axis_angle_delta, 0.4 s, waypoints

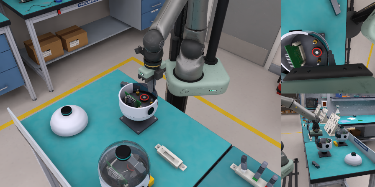R 308 -233 136, 0 0 -100, -63 77 0, 3. Base. Camera 1065 -337 799, -74 6 -67, 8 100 0

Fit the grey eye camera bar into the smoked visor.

position: 0.0 0.0 -0.1; gripper: 1.6
base: 0.0 0.0 0.0
